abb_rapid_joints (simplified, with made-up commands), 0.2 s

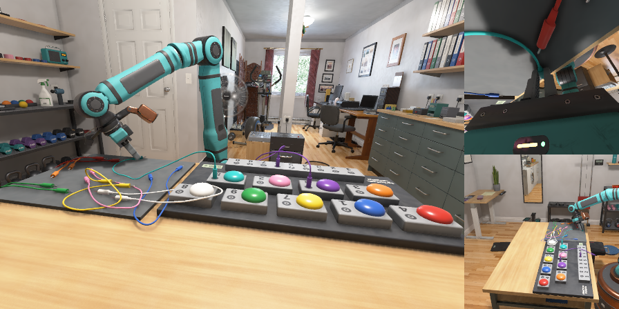R joints 18 2 116 7 93 -169, 507 -118 29, -46 28 -85, -52 -86 0, 11. Base. Camera 1115 511 289, -89 -35 -29, -38 92 3
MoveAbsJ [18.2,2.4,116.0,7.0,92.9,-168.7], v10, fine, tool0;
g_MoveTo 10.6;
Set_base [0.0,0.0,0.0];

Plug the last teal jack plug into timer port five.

MoveAbsJ [17.0,-0.1,114.5,7.2,94.9,-167.2], v150, fine, tool0;
g_MoveTo 0.0;
Set_base [0.0,-0.1,0.0];
